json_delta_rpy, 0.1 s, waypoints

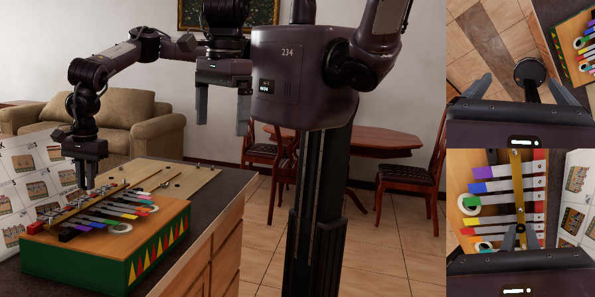R 583 -226 188, -1 0 -100, 54 -84 0, 18. L 478 186 411, 0 0 -100, 0 -100 0, 110. Base. Camera 956 774 548, -62 -75 -24, -78 63 5

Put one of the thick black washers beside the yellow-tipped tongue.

{"right": {"position": {"x": 20.5, "y": 14.1, "z": 1.0}, "rotation": {"roll": 0.0, "pitch": -0.3, "yaw": 0.0}, "grip": 0.00}, "left": {"position": {"x": -0.1, "y": 0.8, "z": 0.0}, "rotation": {"roll": -0.1, "pitch": -0.1, "yaw": 0.0}}, "base": {"forward": 0.1, "left": 0.1, "turn_left": 0.0}}
